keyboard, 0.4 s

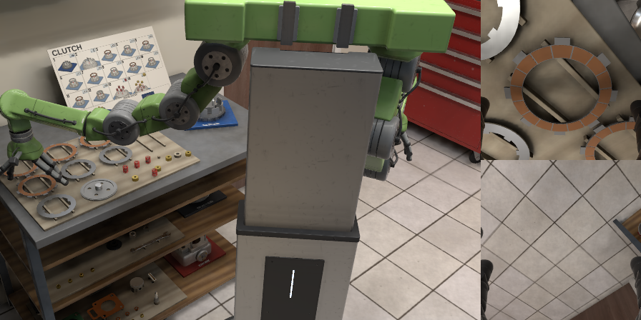R 482 890 1405, 0 100 0, -100 0 6, 126, tips 18 -74 147, 18 74 147, -18 74 147, -18 -74 147. L -578 929 1259, 1 100 0, -100 1 5, 126, tips 18 98 131, 18 -104 128, -18 -75 146, -18 75 146. Base. Camera 976, 2 55 83, 100 -3 0

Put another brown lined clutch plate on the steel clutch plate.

L> f18 w1 j1
